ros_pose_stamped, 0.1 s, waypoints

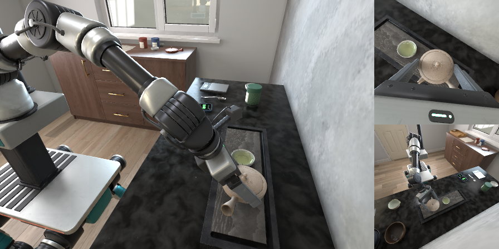R 813 -55 107, 52 27 -81, 46 -89 0, 112. Camera 768 -432 525, -22 80 -56, 97 26 -1
pose: {position: {x: 0.8134, y: -0.0551, z: 0.1067}, orientation: {x: -0.924, y: -0.227, z: -0.298, w: 0.074}}
gripper: {position: 0.1123}

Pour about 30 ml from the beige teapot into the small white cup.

pose: {position: {x: 0.8104, y: -0.0585, z: 0.0825}, orientation: {x: -0.911, y: -0.275, z: -0.296, w: 0.089}}
gripper: {position: 0.1021}
